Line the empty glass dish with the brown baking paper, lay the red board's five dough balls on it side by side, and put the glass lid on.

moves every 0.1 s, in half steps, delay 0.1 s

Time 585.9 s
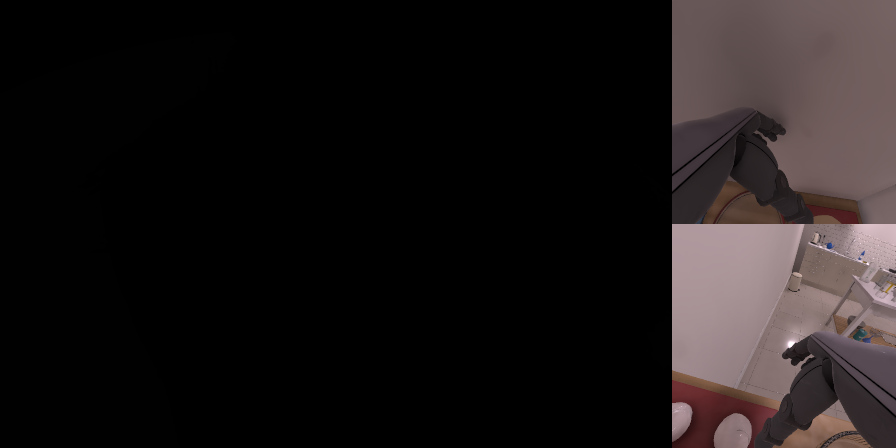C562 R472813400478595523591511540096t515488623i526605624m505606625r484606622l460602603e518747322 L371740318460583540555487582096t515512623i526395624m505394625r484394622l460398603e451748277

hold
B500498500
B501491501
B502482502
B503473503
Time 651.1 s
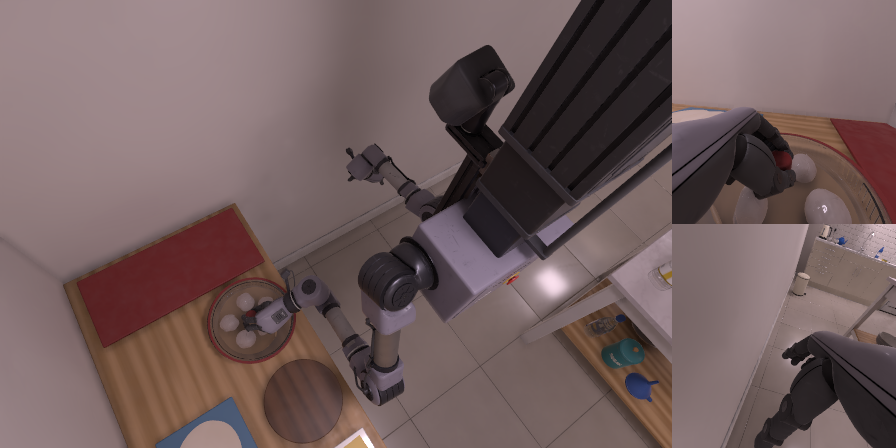C562 R563853493478595523591511541096t515488623i526605624m505606625r484606622l460602603e609787415 L466824344433572517549526583010t513469623i521443625m505444624r488457556l472460551e558789292

L492496502t505487496m500505497
L494498500
L498500500
hold
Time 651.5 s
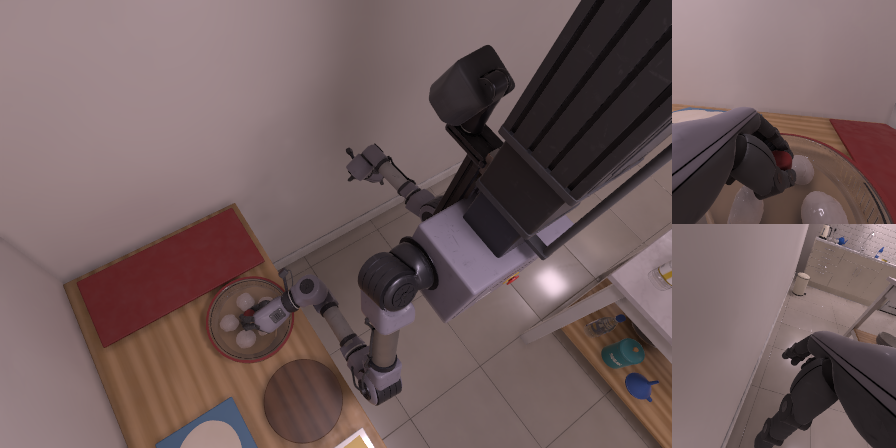C562 R563853493478595523591511541096t515488623i526605624m505606625r484606622l460602603e609787415 L465824344433572517548526584010t514469623i521443625m505444623r488457556l472460551e556789292

L500498500
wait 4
L502498500
Li499507497m500504499
hold
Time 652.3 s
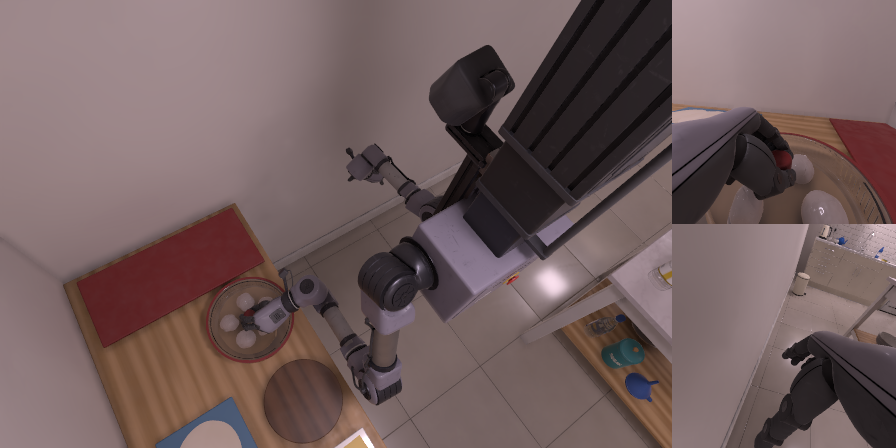C562 R563853493478595523591511541096t515488623i526605624m505606625r484606622l460602603e609787415 L465825344433572517549526583010t514468623i521443625m505444623r488457556l472460551e556789293

hold
L500498500500500500500t503491498i500505498m500503499
Lt501497499i500502499m500501499
Lt500501500i500500501m500499500
Li500499500
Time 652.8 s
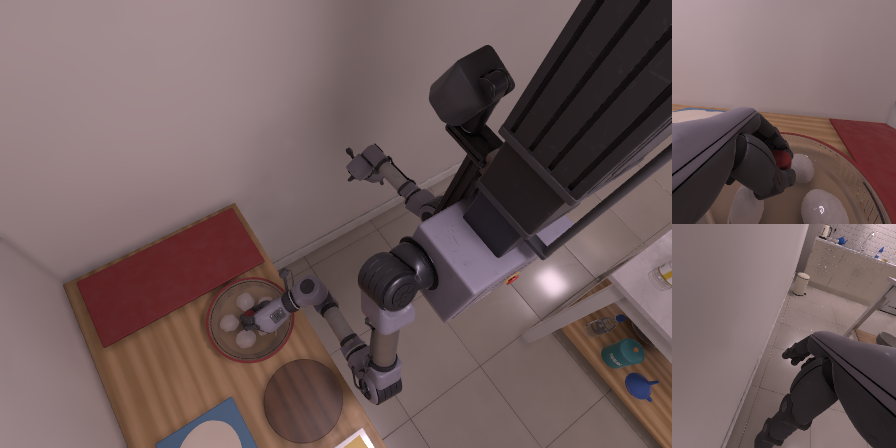C562 R563853493478595523591511541096t515488623i526605624m505606625r484606622l460602603e609787415 L465825344432572516548527583011t513469623i521443625m505444624r488457556l472460551e557789293

Lt501501500m500499500
Li500498500m500498500
Lt501502500i500497500m500496500
Lt502506500i501491500m500489500r500501503l500501502
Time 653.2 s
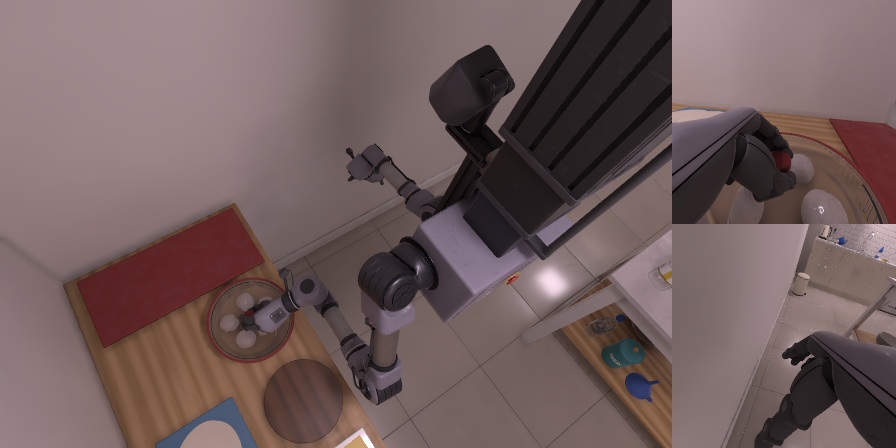C562 R563853493478595523591511541096t515488623i526605624m505606625r484606622l460602603e609787415 L465825345432572517548526583015t513472623i521442625m505442624r488457556l472460551e557789293

L500498500t502512500i501487500m500483500r500502506l500501504
L500498500t502515501i501485501m500483501r500502508l500501505
L500498500t501513501i501486501m500487501l500501505
L500494498t500511501i501487500m500490501r500500504l500501504
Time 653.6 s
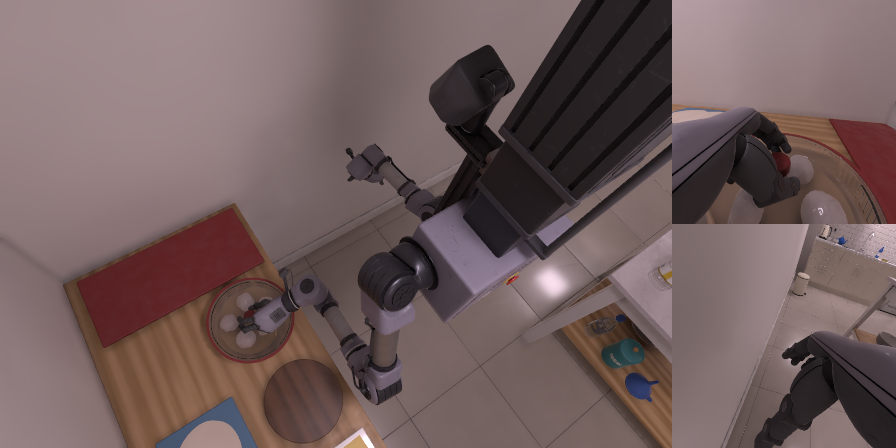C562 R563853493478595523591511541096t515488623i526605624m505606625r484606622l460602603e609787415 L465824345433572517549526583044t515485624i523427625m505424625r489460562l473461555e556789293

L506480498t500510500i501488499m500490500l500501503
L512462498t500511500i501489500m500489500r500500502
L518446496t500511500i501489500m500489500l500500501
L520432494t500511500i501489500m500489500
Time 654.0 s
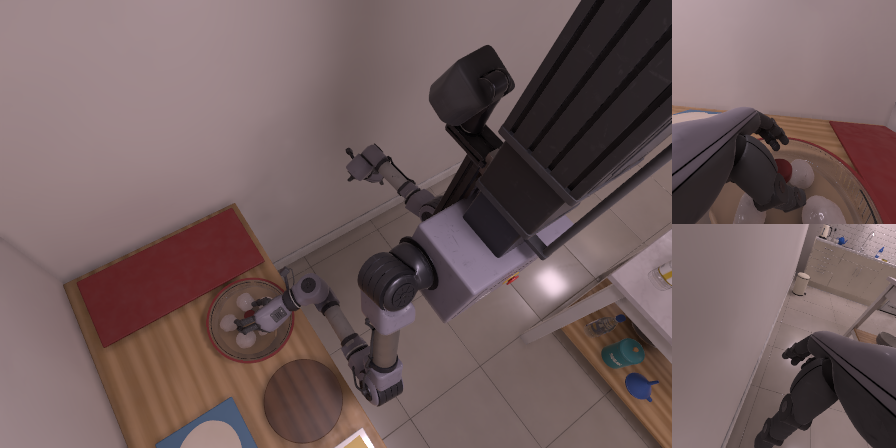C562 R563853493478595523591511541096t515488623i526605624m505606625r484606622l460602603e609787415 L466820344433572517549526583067t515495624i524414625m505413625r489460565l473462559e557789292

L522420494t500511499i501489500m500489500
L524414494t500510498i501492500m500489500
L522418496t500506499i501494500m500491500
L520426496i501495499
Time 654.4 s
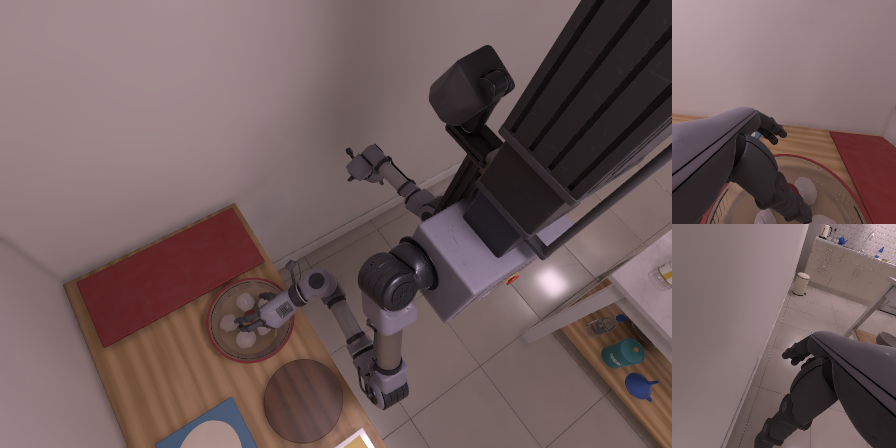C562 R563853493478595523591511541096t515488623i526605624m505606625r484606622l460602603e609787415 L471804343433572517549526583095t515509624i525399625m505399625r489460566l473462559e561787290

L516440496
L512458496
L504478498
L500492500
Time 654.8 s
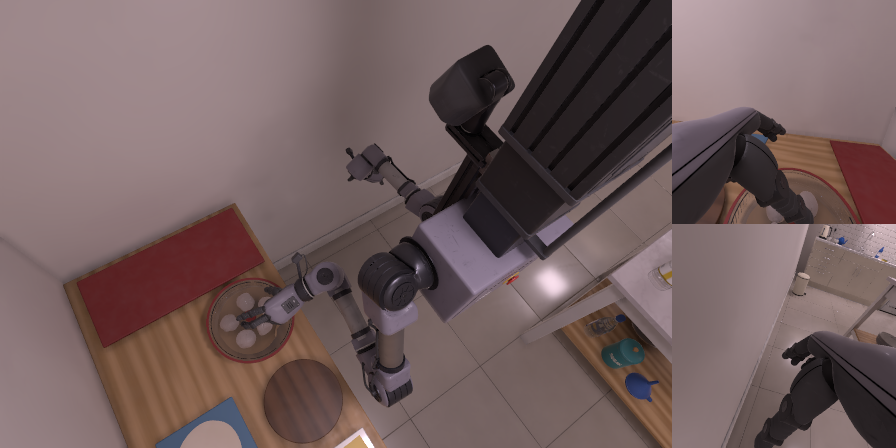C562 R563853493478595523591511541096t515488623i526605624m505606625r484606622l460602603e609787415 L475790342433572517549526583096t515512623i526394624m505394625r489460566l473462559e563788292

hold
hold
hold
hold
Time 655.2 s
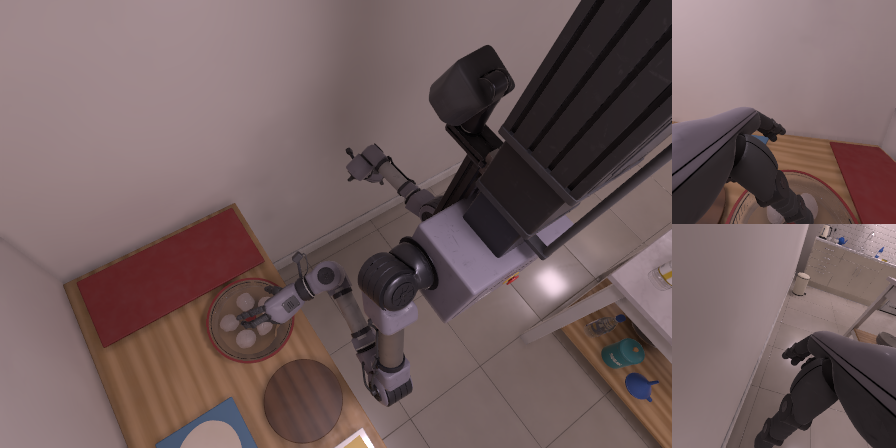C562 R563853493478595523591511541096t515488623i526605624m505606625r484606622l460602603e609787415 L475790342433572517549526583096t515512623i526394624m505394625r489460566l473462559e563788292

hold
hold
hold
hold
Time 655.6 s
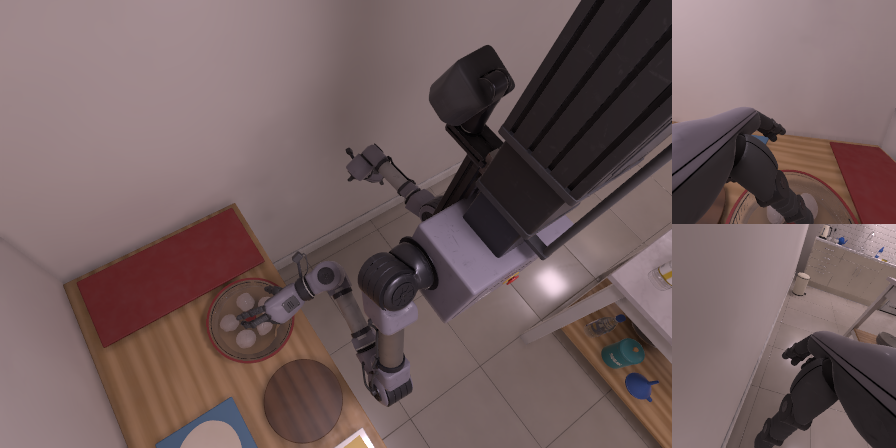C562 R563853493478595523591511541096t515488623i526605624m505606625r484606622l460602603e609787415 L475790342433572517549526583096t515512623i526394624m505394625r489460566l473462559e563788292

hold
hold
hold
hold
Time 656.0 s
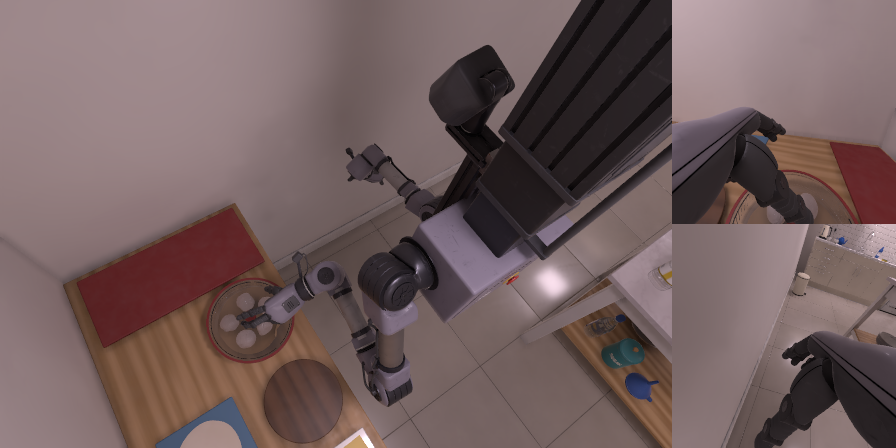C562 R563853493478595523591511541096t515488623i526605624m505606625r484606622l460602603e609787415 L475790342433572517549526583096t515512623i526394624m505394625r489460566l473462559e563788292

done
